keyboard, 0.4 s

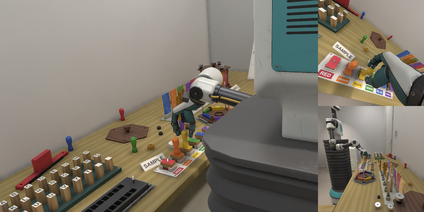R 45 460 1054, 0 100 0, -75 0 67, 32, tips 15 23 124, 24 70 126, 6 70 125, -10 40 65, -22 40 58. Base. Camera 546, -3 32 95, 99 10 0

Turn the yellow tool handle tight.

> r1 w1 q43 ring 0 0 1 little 0 -1 2
